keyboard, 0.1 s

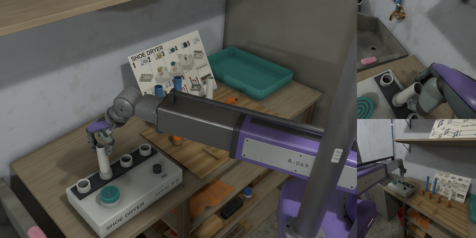R -243 726 819, -1 100 -2, -89 0 45, 31, tips 16 22 122, 24 68 123, 6 68 123, -8 29 65, -17 31 56. Base. Camera 918, 0 60 80, 100 0 0

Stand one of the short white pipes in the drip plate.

> r6 z19 thumb 0 -3 0 index 0 3 0 middle 0 3 0 ring 0 1 3 little 0 0 3
